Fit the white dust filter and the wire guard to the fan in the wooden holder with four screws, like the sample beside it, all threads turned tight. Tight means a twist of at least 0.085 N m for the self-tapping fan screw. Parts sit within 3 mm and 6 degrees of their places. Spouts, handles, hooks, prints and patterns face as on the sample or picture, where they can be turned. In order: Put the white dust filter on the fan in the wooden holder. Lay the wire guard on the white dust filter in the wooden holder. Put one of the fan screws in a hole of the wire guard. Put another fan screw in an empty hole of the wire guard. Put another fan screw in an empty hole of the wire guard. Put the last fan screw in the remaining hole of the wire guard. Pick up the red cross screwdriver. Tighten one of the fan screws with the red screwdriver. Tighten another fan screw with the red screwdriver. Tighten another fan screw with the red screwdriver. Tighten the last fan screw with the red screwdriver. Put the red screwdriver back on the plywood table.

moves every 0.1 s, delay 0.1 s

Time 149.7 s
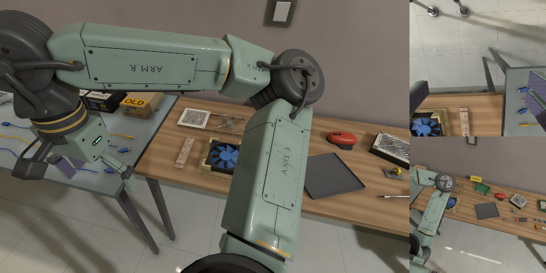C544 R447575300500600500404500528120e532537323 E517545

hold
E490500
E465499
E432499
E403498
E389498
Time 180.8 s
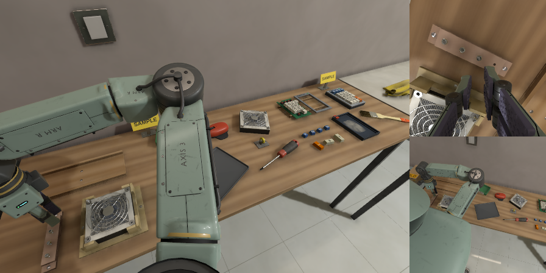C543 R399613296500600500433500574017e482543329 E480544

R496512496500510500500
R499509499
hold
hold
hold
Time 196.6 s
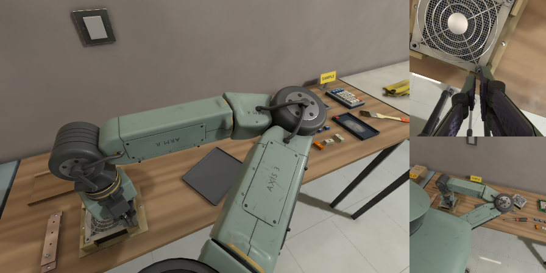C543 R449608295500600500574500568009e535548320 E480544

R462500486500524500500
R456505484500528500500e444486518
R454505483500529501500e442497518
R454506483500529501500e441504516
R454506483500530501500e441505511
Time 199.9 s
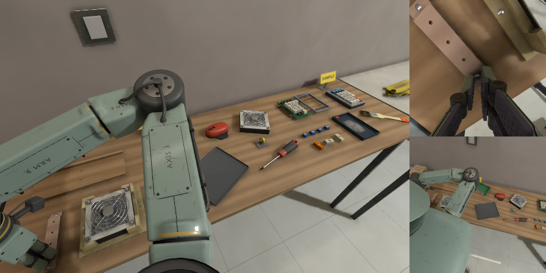C543 R402621278499600500596501472008e476548329 E480544

hold
R500495500
R500484500
R505476501
R512472503
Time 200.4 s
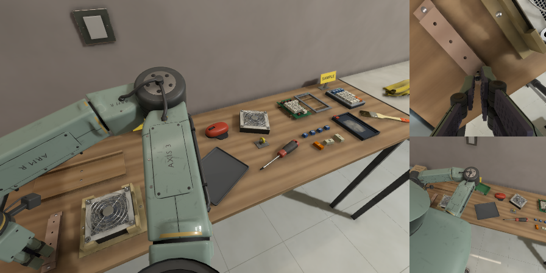C543 R403615278499600500596501472008e478545329 E480544

R523477507
R535488512e541500503
R540497513
R537501512
R528503509
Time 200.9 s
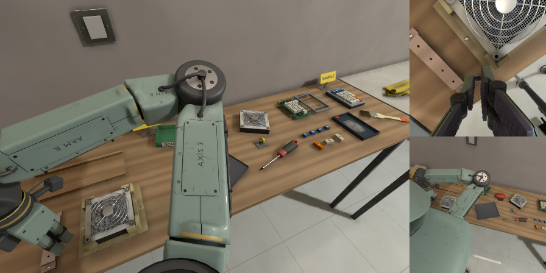C543 R420609284499600500596501472008e499544329 E480544

R517506505
R508507502
hold
hold
R500500500
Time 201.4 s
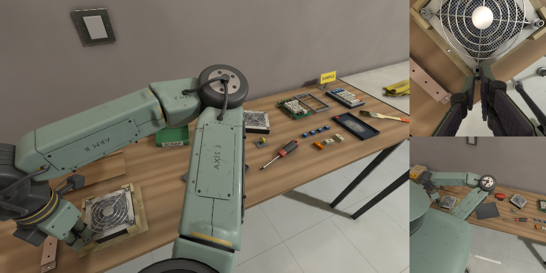C543 R425611285499600500596501472008e504545329 E480544

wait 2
R500501501
R499503501500500499500
R499504501
R499505501
R500505501
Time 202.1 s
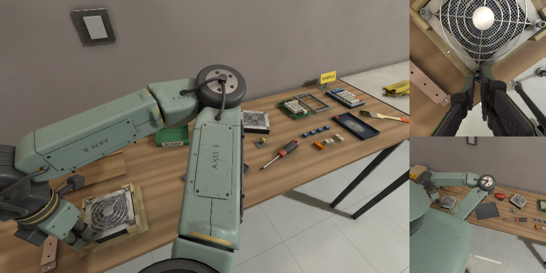C543 R425613286500600500596500472008e503546330 E480544

R500504500
R500504500
R500504500
R500504500
R500504500
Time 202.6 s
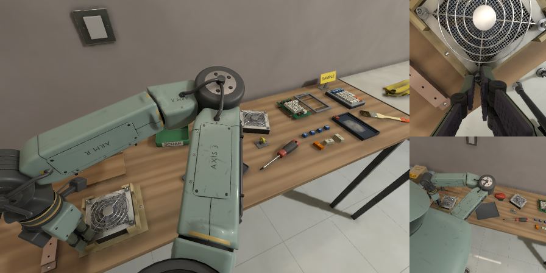C543 R425615286500600500596500472008e503546330 E480544

R500504500
R499503500
R500500500
hold
hold
R499500500
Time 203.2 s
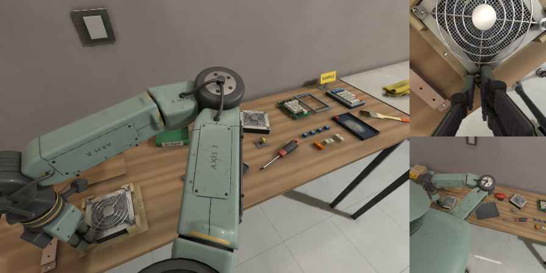C543 R425615286501600500596499472008e503547330 E480544

hold
hold
R499500500500500500509
hold
hold
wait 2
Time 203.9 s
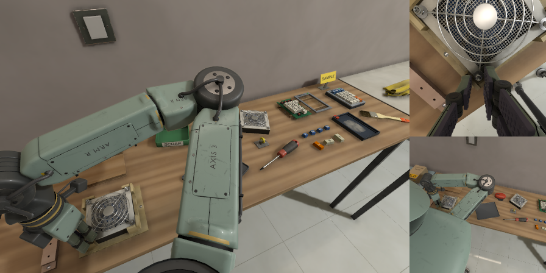C543 R425615286501600500596499472017e503546330 E480544

hold
R503487501
R507476504500501500538
R521478511500503500500
R535487518500504500500
R544494523500505500500e559512485
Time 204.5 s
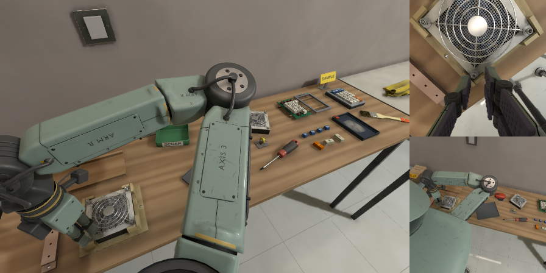C543 R431607289500600500595500469026e517544326 E480544

R547498524500506500500
R548500525500506500500
R549501526500506499500
R550501527500506499500
R549501526500506499500e547520463
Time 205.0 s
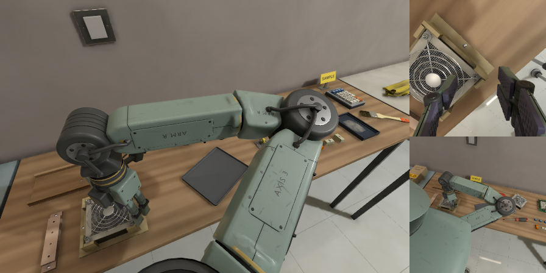C543 R457606303500600500591500459055e550553311 E480544

R549500526500506499500
R549500525500506499500
R549500526500506499500e533498454
R548501526500506500500e526493455
R548500526501506499500e521502462
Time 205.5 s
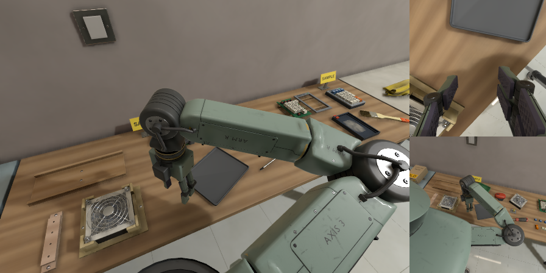C543 R484606318500600499586500448055e571558287 E480544

R548500526501506499500e516506468
R548501526500506499500e512492468
R549501526500506499500e509489471
R549500525501506499500
R549500527501506500500
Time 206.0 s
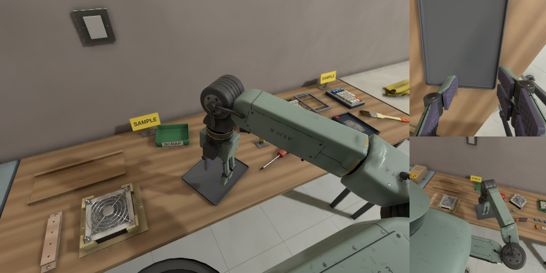C543 R511606332500600499579500439055e577558271 E480544

R548500526500506500500
R548500526500506499500
R548500526501506499500
R549500527501507499500
R548501526500506499500
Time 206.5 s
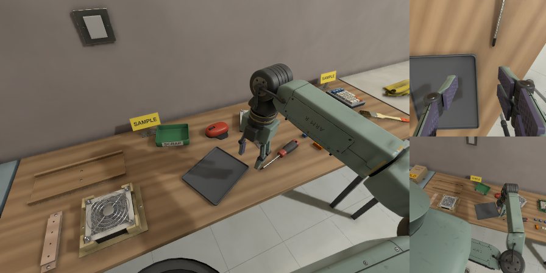C543 R538606347499600499571500430055e579559267 E480544

R549500527500506499500
R548500527501506499500
R547501526501506499500
R545502526501506499500
R541504524501505499500
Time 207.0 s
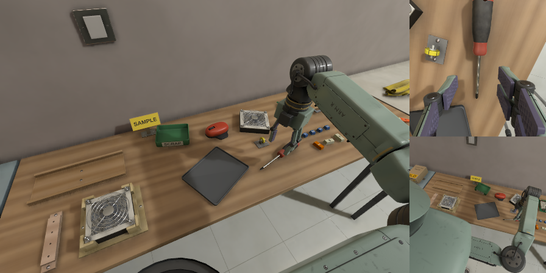C543 R565607361499600499563500422055e577559274 E480544

R526510516501503499500
R510516507
R501511503
R499504501
hold
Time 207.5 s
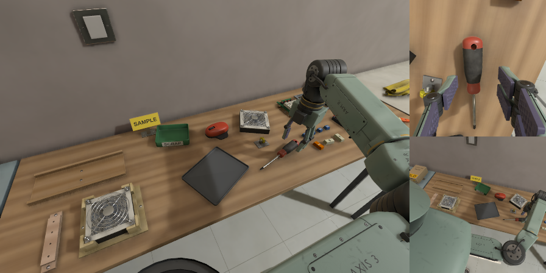C543 R575612367500600500560500420055e576562277 E480544

hold
hold
R501510505
R503519509
R502523509500499500500
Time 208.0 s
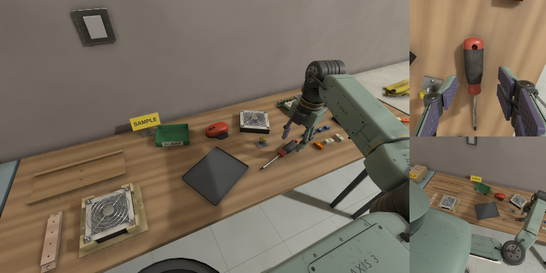C543 R575615368500600500560500420055e575564279 E480544

R501521505
R500518501
R500516500
R500509500
Re500504501
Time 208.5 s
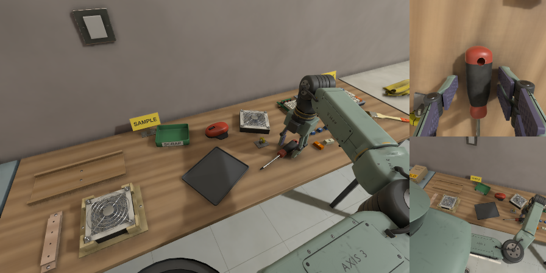C543 R575625370500600500560500420055e575568279 E480544

hold
hold
hold
hold
R500501500500500500474
hold
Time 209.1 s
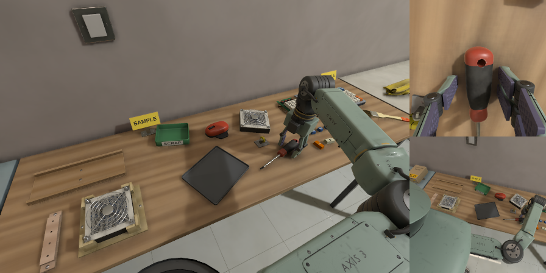C543 R575624370500600500560500420055e575568280 E480544

hold
hold
hold
hold
hold
